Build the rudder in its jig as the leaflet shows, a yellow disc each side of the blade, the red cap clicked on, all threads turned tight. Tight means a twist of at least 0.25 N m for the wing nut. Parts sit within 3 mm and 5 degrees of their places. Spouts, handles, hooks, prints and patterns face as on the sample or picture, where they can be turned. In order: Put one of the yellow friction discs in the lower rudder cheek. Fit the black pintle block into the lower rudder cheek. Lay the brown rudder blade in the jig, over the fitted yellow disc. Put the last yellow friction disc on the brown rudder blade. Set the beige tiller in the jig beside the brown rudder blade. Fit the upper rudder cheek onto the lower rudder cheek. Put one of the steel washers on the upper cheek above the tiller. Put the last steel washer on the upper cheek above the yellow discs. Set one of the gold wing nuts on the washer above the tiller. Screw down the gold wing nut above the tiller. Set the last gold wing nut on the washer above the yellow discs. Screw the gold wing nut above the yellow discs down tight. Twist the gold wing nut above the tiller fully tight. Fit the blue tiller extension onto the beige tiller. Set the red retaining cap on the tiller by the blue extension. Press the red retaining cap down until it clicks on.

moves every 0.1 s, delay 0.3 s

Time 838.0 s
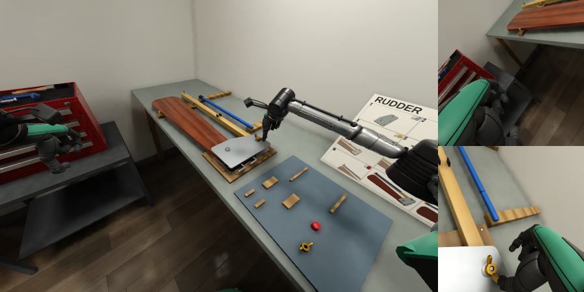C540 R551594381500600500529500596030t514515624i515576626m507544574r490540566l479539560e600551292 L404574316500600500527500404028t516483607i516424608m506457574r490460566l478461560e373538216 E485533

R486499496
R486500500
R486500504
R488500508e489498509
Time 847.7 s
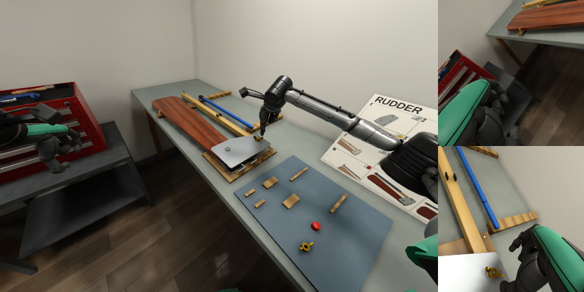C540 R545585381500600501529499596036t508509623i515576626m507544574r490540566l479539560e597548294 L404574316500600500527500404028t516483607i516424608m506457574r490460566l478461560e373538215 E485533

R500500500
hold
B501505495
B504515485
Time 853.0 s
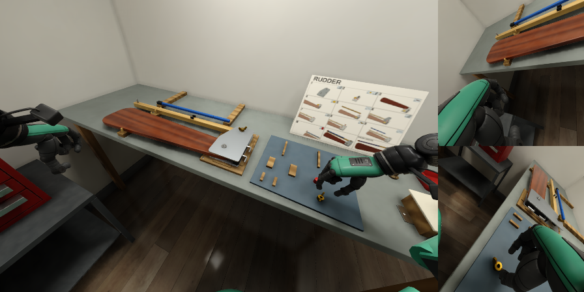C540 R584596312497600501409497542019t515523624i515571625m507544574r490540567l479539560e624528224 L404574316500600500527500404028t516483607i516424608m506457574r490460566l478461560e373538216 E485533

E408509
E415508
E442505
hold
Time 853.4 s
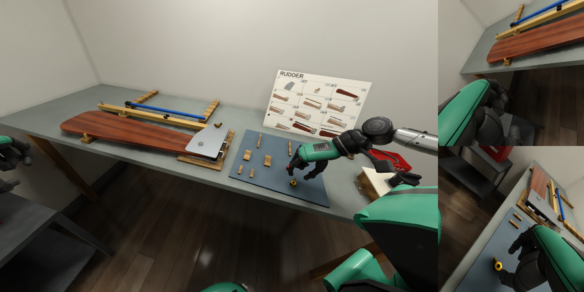C541 R564595328497600500402497522019t515523624i515571625m507544574r490540567l479539560e621528251 L387574294500600500546500411028t516483607i516424608m506457574r490460566l478461560e378538190 E472534

hold
hold
hold
hold
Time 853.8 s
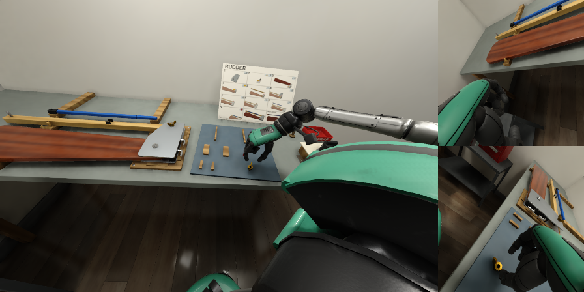C541 R537595341497600500400497498019t515523624i515571625m507544574r490540567l479539560e612528280 L374574265500600500566500425028t516483607i516424608m506457574r490460566l478461560e390538162 E459535

hold
R500503500
R500507501
R500511502
R500515502
R500517501
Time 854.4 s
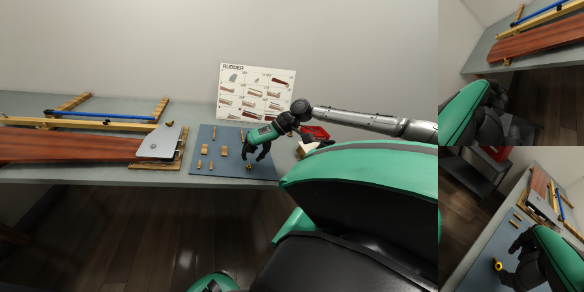C541 R536595341497600500400497496019t515523624i515571625m507544574r490540567l479539560e611528282 L373574264500600500567500426028t516483607i516424608m506457574r490460566l478461560e391538160 E458535

R500516501
R500513501
R500509500
R500505500
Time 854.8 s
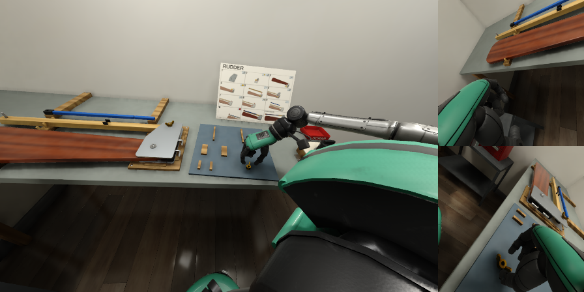C541 R536602342497600499400497496019t515523624i515571625m507544574r490540567l479539560e610529284 L373574264500600500567500426028t516483607i516424608m506457574r490460566l478461560e391538160 E458535

R500502500
hold
hold
R500500499t499502500i500498500
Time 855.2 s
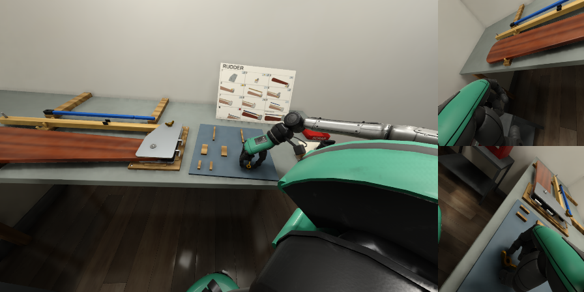C541 R536606342497600499400497496019t515523624i515571625m507544574r490540567l479539560e610529285 L373574264500600500567500426028t516483607i516424608m506457574r490460566l478461560e391538160 E458535

Rt499504500i500496500
R500499500
Rt500504500i500496500
Rt500504500i500496500
Ri500496500
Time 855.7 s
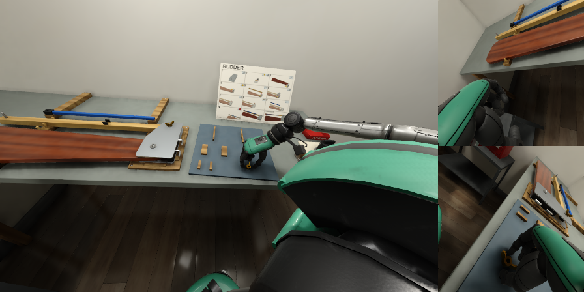C541 R536606342497600500400497496016t515524624i515568625m507544574r490540567l479539560e610529285 L373574264500600500567500426028t516483607i516424608m506457574r490460566l478461560e391538160 E458535

Rt500503500i500496500
Rt500503500i500496500
Rt500504500i500496500
Ri500495500
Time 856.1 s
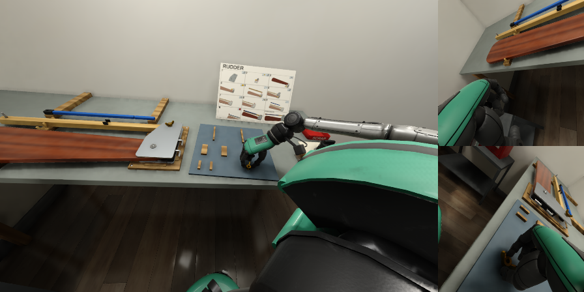C541 R536606342497600500400497496009t515529624i515564625m507544574r490540567l479539560e610529285 L373574264500600500567500426028t516483607i516424608m506457574r490460566l478461560e391538160 E458535

Rt501500500i500499500
R500499499t501505498i501494498m500500499r500500498l500500499
R500497499t501511497i502489496m500500497r500500497l501500497
R500493500t501514496i502487495r500500497
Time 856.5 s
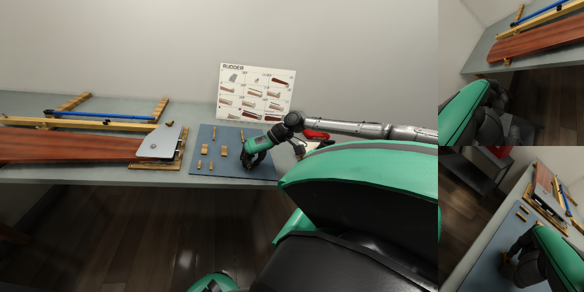C541 R536606342497600500400497496006t515531624i515560626m507544574r490540567l479539560e610529285 L373574264500600500567500426028t516483607i516424608m506457574r490460566l478461560e391538160 E458535

R500489500m500500497r500500497l501501497
R500483500t501514496i502487496m500500497r500500497l501500497
R499476500m500500497r500500497l500500498
R495472501m500500497r500500497l500500498e501501497
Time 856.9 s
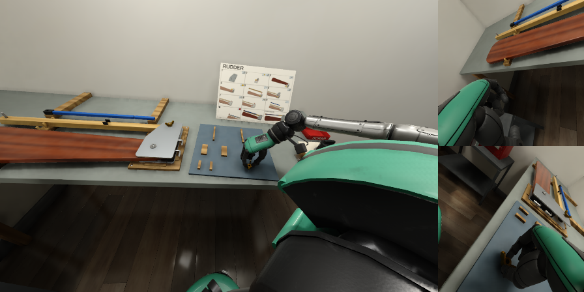C541 R536605342497600500400497496004t515532624i516559625m507544572r490540564l479539558e610529285 L373574264500600500567500426028t516483607i516424608m506457574r490460566l478461560e391538160 E458535

R488472502500498500500e499503504
R475479503500496500500i502487495m500500497r500501497l500501498
R462486505500494500500
R453493506500493500500m500500497l500501498
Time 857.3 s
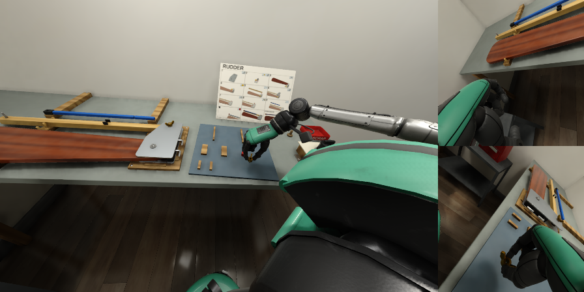C541 R534594342497600500400497496004t515533624i516559625m507544568r491540560l479540554e611529283 L373574264500600500567500426028t516483607i516424608m506457574r490460566l478461560e391538161 E458535

R448498507500492500500m500500497r499501498
R445500507500491500500
R445499506500491501500
R445499506500491501500m500501499r500502499l500501499
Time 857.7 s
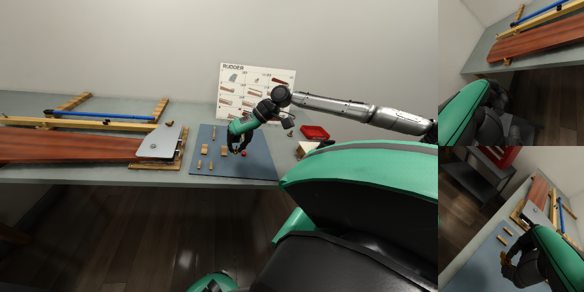C541 R520588344498600500401498488004t515532624i516559625m507544565r491541558l479540552e606531294 L373574264500600500567500426028t516483607i516424608m506457574r490460566l478461560e391538160 E458535

R446499507500492500500
R446499507501492500500
R445499506501491501500
R445499506500491501500e449509527
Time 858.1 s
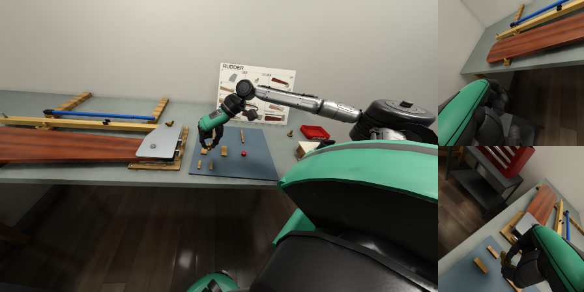C541 R493588347498600499404497473004t515532624i516559625m507545563r490543556l478542551e592537314 L373574264500600500567500426028t516483607i516424608m506457574r490460566l478461560e391538160 E458535

R446499506500491500500
R446499507501492501500
R447501506501492501500
R454503505501493500500
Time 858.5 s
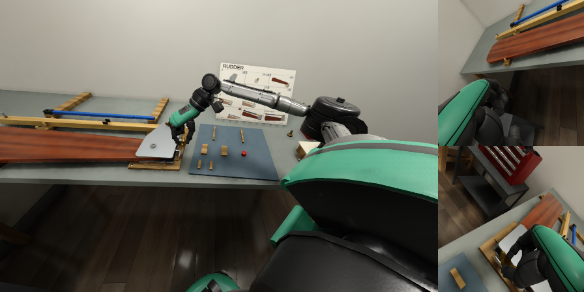C541 R469588350498600498408497460004t515532624i516559625m507545563r490543556l478542551e570543328 L373573264500600500567500426028t516483607i516424608m506457574r490460566l478461560e391537160 E458535

R463505504501494500500
R476507503501496501500
R487507502500498501500
hold
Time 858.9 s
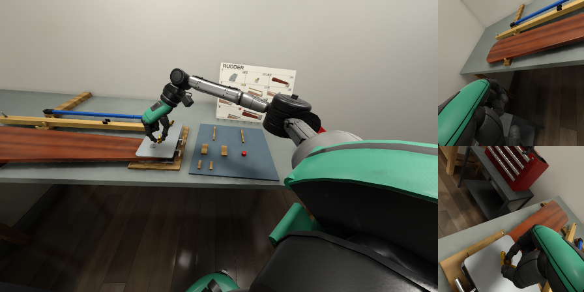C541 R448588352499600498414498450004t515532624i516559625m507545563r490543556l478542551e546546334 L373573264500600500567500426028t516483607i516424608m506457574r490460566l478461560e391538160 E458535

R499501500
hold
hold
R501499501
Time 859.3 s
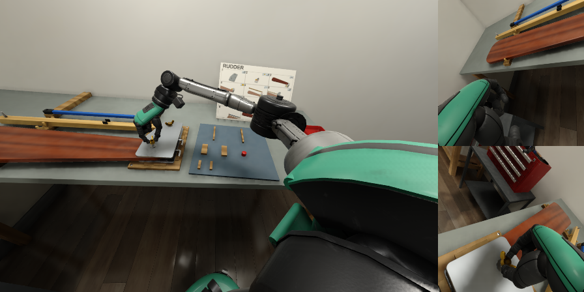C541 R443591353498600498415497447004t515532624i516559625m507545563r490543556l478542551e537547333 L373573264500600500567500426028t516483607i516424608m506457574r490460566l478461560e391538160 E458535

hold
R500500501
R499501501
R499501501
R500501501
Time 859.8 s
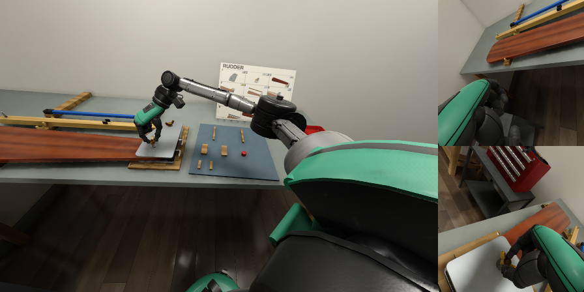C541 R443591353498600498415497447004t515532624i516559625m507545563r490543556l478542551e537547333 L373573264500600500567500426028t516483607i516424608m506457574r490460566l478461560e391538160 E458535

R500502500
R500502500
R500502500
R500502500
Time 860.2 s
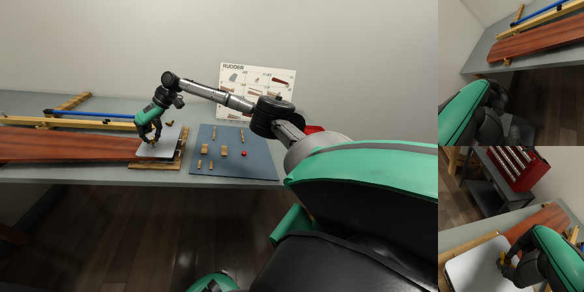C541 R442591354498600498415497447004t515532624i516559625m507545563r490543556l478542551e537547333 L373573264500600500567500426028t516483607i516424608m506457574r490460566l478461560e391538160 E458535

R500503500
R500503500
R500503500
R500503500
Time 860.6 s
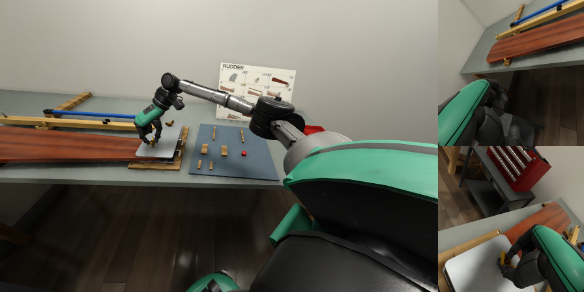C541 R442593354498600498415497447004t515533624i516559625m507545563r490543556l478542551e537548333 L373573264500600500567500426028t516483607i516424608m506457574r490460566l478461560e391538160 E458535

R500502500
R500502500
hold
hold
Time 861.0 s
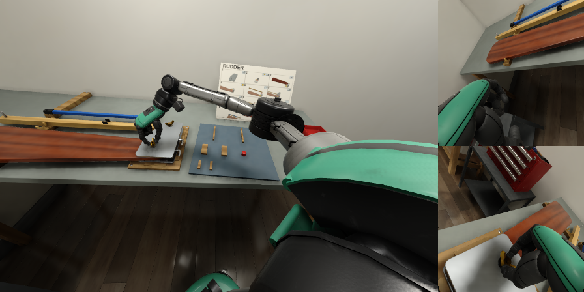C541 R442594354498600498415497447004t515533624i516559625m507545563r490543556l478542551e537548333 L373573264500600500567500426028t516483607i516424608m506457574r490460566l478461560e391538160 E458535

R500502500500505500500
R500502501500513500500e513496501
R501502501500522500500
R500502501500529500500
R500501501500534500500
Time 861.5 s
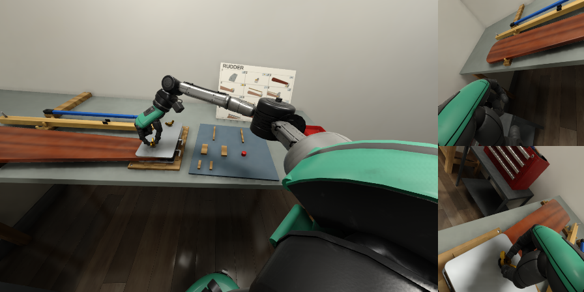C541 R442594354498600498413497450004t515532624i516559625m507545563r490543556l478542551e537549333 L373573264500600500567500426028t516483607i516424608m506457574r490460566l478461560e391538160 E458535

R500501502500536500500
R500501502500537500500
R500501501500537500500
R500501501501536500500e502493500
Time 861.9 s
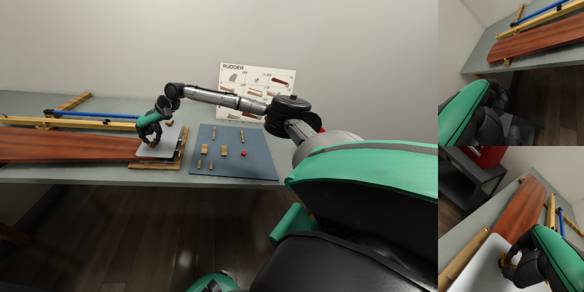C541 R442594354498600500400498495004t514532624i516559625m507545563r490543556l478542551e546546334 L373573264500600500567500426028t516483607i516424608m506457574r490460566l478461560e391538161 E458535

R500501501501532500500
R500501501500523500500t504514495i502489496
R500501501500514500500
R500501501500507500500
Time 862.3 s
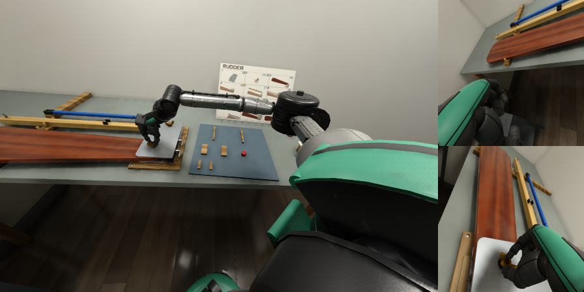C541 R442594354498600501411497546005t513532624i516558625m507545563r490543556l478542551e550543334 L373574264500600500567500426028t516483607i516424608m506457574r490460566l478461560e391538161 E458535

hold
hold
R500500501t503511497i501492497
Rt501504499i500497499
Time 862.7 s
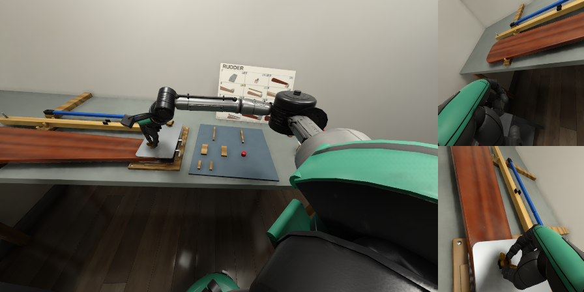C541 R442595354497600501421497562005t514532624i516558625m507545563r490543556l478542551e548543334 L373574264500600500567500426028t516483607i516424608m506457574r490460566l478461560e391538161 E458535

R500499501t500499500i500501500
R500498501t500499500i500501500
R500494501499500499500t500499500i500502500
R500489501498500498500t500498500i500502500
R499487500t500495500i499507500m500500502r500499501l500499501
R500488499500499499500t501489500i499513500r500499502
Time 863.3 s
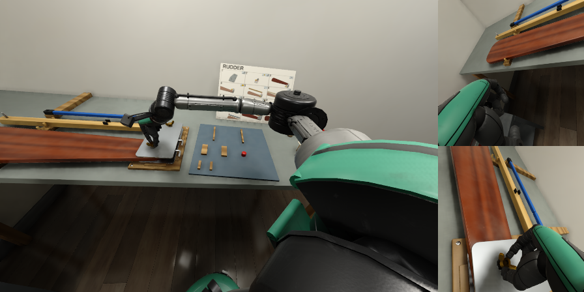C541 R442594354498600501422498562008t514529624i516559625m507545563r490543556l478542551e548543334 L373574264500600500567500426028t516483607i516424608m506457574r490460566l478461560e391538160 E458535

R500490499t501490500i499514500m500499507r500498506l501498505
R500492500m499500506r500499504l501499504
Rm499500506r500499506
Rm500499505r500499505l500499504
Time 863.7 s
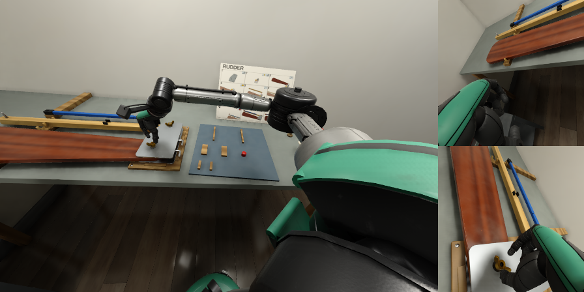C541 R442589354500600500421500561021t514522624i515569625m507545565r490542557l478541552e547541334 L373574264500600500567500426028t516483607i516424608m506457574r490460566l478461560e391538160 E458535

Rm500499504l500499504
hold
Rr500500501
R498500503
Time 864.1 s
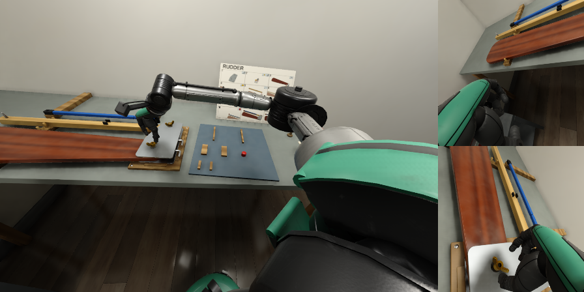C541 R442588354500600500421500561028t515517624i515576625m506544572r490540564l478540556e547541334 L373574264500600500567500426028t516483607i516424608m506457574r490460566l478461560e391538160 E458535

R495500507e494496501
R491500511
R488500515
R487502515
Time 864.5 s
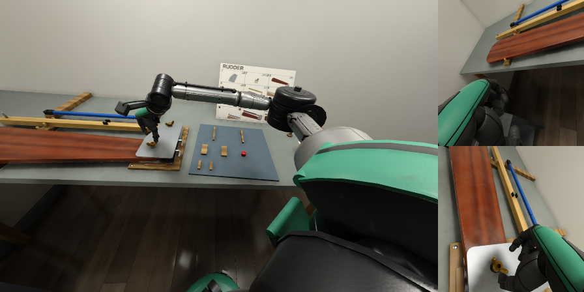C541 R442588355500600500421500561028t515517624i515576625m506544574r490540566l478539559e547541334 L373574264500600500567500426028t516483607i516424608m506457574r490460566l478461560e391538160 E458535

R489506512
R494509507
R498510504
R499509501
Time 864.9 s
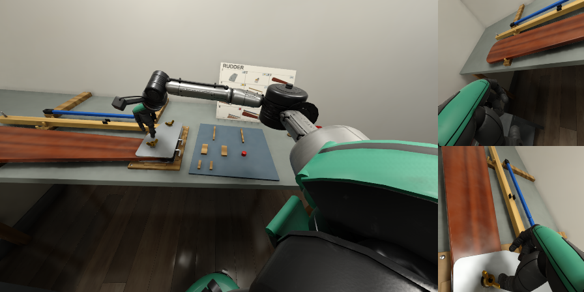C541 R437588361500600500421500561028t515517624i515576625m506544574r490540566l478539559e541540334 L373573264500600500567500426028t516483607i516424608m506457574r490460566l478461560e391538160 E458535

R501506500
R506502501
R512500501
R513500498
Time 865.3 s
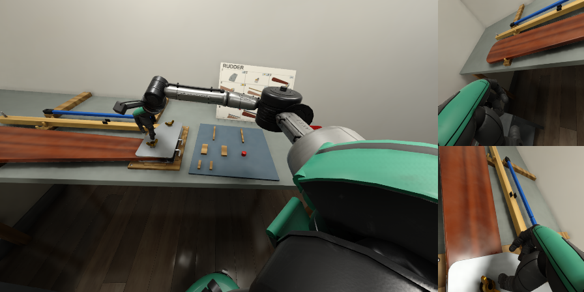C541 R435592363500600500421500561028t515517624i515576625m506544574r490540566l478539559e539542334 L373573264500600500567500426028t516483607i516424608m506457574r490460566l478461560e391538160 E458535

R513500494
R510500490
R507500487t500496501
R503500486t501495501
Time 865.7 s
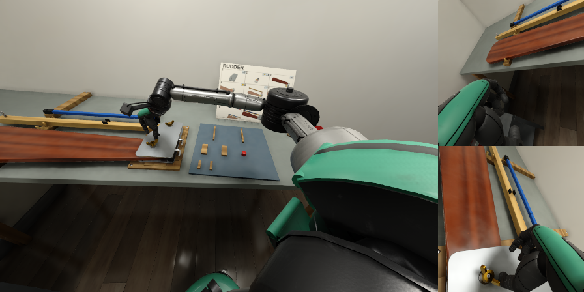C541 R439592362500600500421500561025t515520624i515576625m506544574r490540566l478539559e543542334 L373573264500600500567500426028t516483607i516424608m506457574r490460566l478461560e391538160 E458535

R499500486
R494500487t502495501
R491500488
R488500492t503497500e487497501
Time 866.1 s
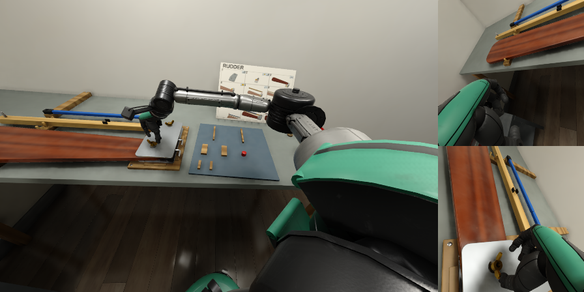C541 R442592358500600500421500561026t514519624i515576625m506544574r490540566l478539559e547542334 L373573264500600500567500426028t516483607i516424608m506457574r490460566l478461560e391538160 E458535

R486499496
R485499500t504500500
R486499504t505502500
R489499508t505504500
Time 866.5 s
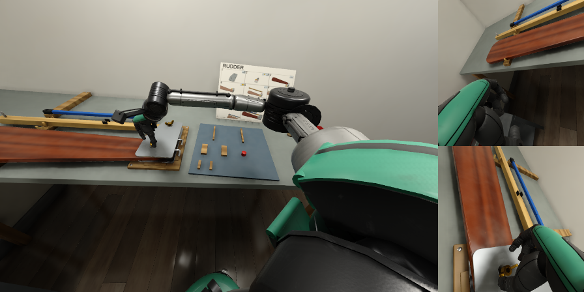C541 R438593354500600500421500561031t513513625i515576625m506544574r490540566l478539559e544542334 L373573264500600500567500426028t516483607i516424608m506457574r490460566l478461560e391538160 E458535

R492499511t504506500
R496499514t503508499
R499499515t501509499
R504499515t499510499
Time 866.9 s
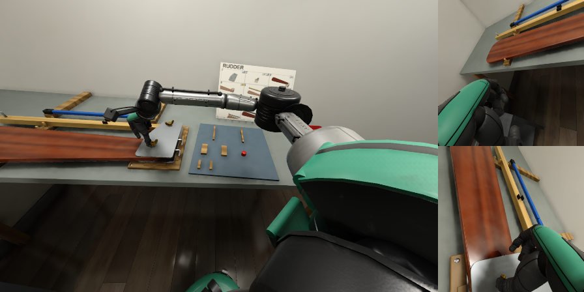C541 R433593356500600500421500561034t516511625i515576625m506544574r490540566l478539559e538542334 L373573264500600500567500426028t516483607i516424608m506457574r490460566l478461560e391538160 E458535

R508499514t497509499
R512500511t495508499
R515500507t494505500
R516500503t492502500
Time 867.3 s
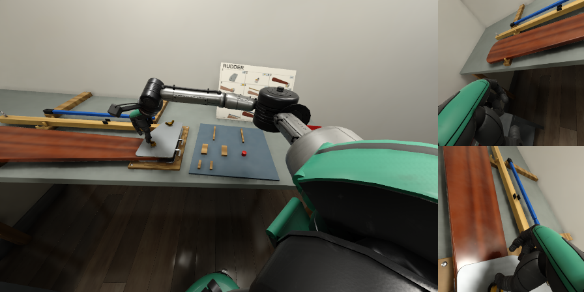C541 R433593361500600500421500561029t521516624i515576625m506544574r490540566l478539559e537542334 L373573264500600500567500426028t516483607i516424608m506457574r490460566l478461560e391538161 E458535

R516501498t493498500
R514501493t494495500
R511501490t496493501
R505500487t498491501
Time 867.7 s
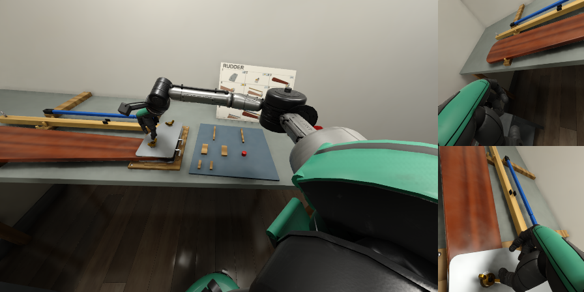C541 R439592362500600500421500562019t517525623i515576625m506544574r490540566l478539559e542542334 L373573264500600500567500426028t516483607i516424608m506457574r490460566l478461560e391538160 E458535

R501500486t500491501e502496500
R496500486t502492501
R493499488t503493501
R489500490t504495501
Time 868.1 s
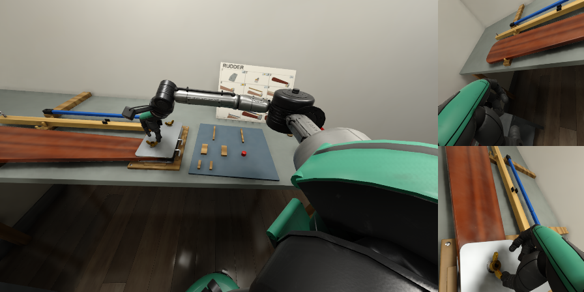C541 R442593358500600500421500561024t511521624i515576625m506544574r490540566l478539559e547542334 L373573263500600500567500426028t516483607i516424608m506457574r490460566l478461560e391538160 E458535

R487499494t505496501
R486499498t506498500
R486499502t506500500
R487500506t506503500
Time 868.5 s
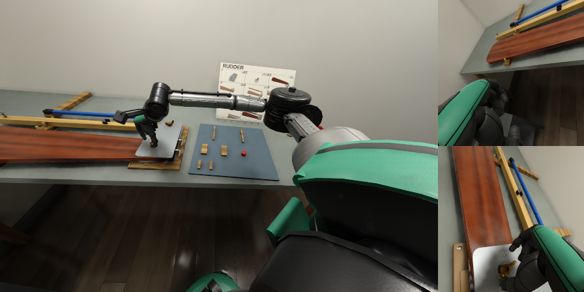C541 R439593354500600500421500561031t511514625i515576625m506544574r490540566l478539559e545542334 L373573264500600500567500426028t516483607i516424608m506457574r490460566l478461560e391538160 E458535

R490499510t506505500
R493499513t505508500
R497499515t503509500
R502499515t501511499
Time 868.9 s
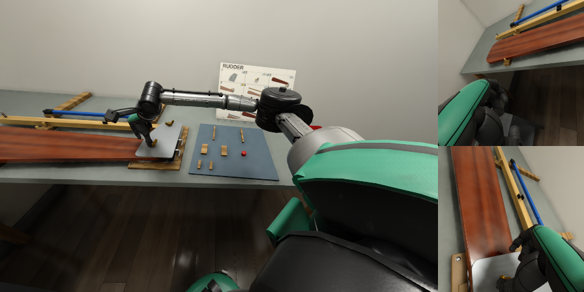C541 R433593355500600500421500561035t515510625i515576625m506544574r490540566l478539559e539542334 L373573264500600500567500426028t516483607i516424608m506457574r490460566l478461560e391538160 E458535

R506499514t498511499
R511500512t496510499
R514500509t494507499
R516500505t492504500
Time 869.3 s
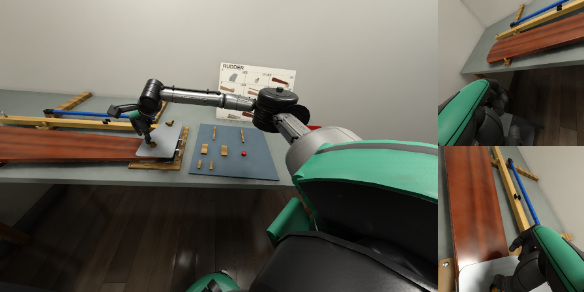C541 R433593360500600500421500561032t521513625i515576625m506544574r490540566l478539559e537542334 L373573264500600500567500426028t516483607i516424608m506457574r490460566l478461560e391538161 E458535

R516500501t491500500
R515501497t492497500
R512501492t494494500
R508501489t496492501e507496500
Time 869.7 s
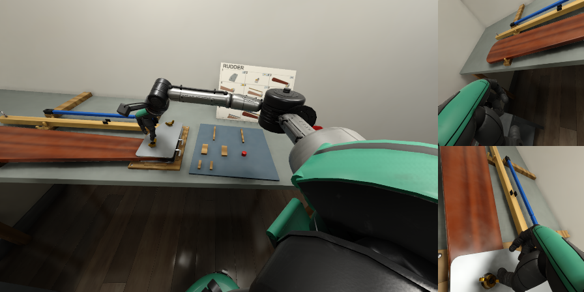C541 R438593362500600500421500561020t519525624i515576625m506544574r490540566l478539559e542543334 L373573264500600500567500426028t516483607i516424608m506457574r490460566l478461560e391538160 E458535

R503500486t499491501
R498499486t501491501
R496499487t503492501
R496499492t505493501
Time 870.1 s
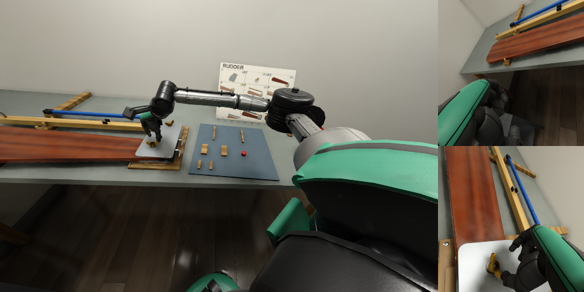C541 R442593359500600500421500562023t510522624i515576625m506544574r490540566l478539559e546542334 L373573264500600500567500426028t516483607i516424608m506457574r490460566l478461560e391538160 E458535

R498500497t506495501
Rt506498500
Rt505500500
Rt505501500
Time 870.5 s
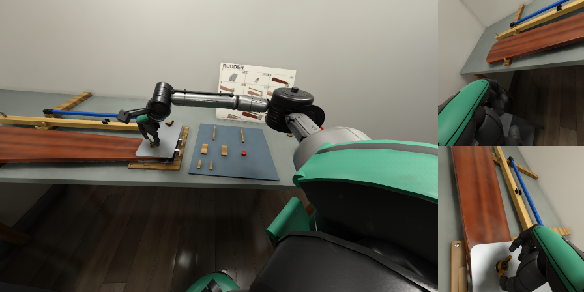C541 R441593355500600500421500561030t511514624i515576625m506544574r490540566l478539559e546542334 L373573264500600500567500426028t516483607i516424608m506457574r490460566l478461560e391538160 E458535

Rt504502500
Rt504503500
Rt503504500
Rt503504500
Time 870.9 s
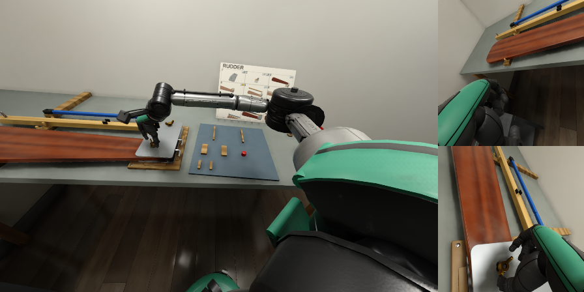C541 R441593355500600500421500561032t515513625i515576625m506544574r490540566l478539559e546542334 L373573264500600500567500426028t516483607i516424608m506457574r490460566l478461560e391538160 E458535

Rt503505500
R499499499
R494499497t502505500
R489499495t502505499
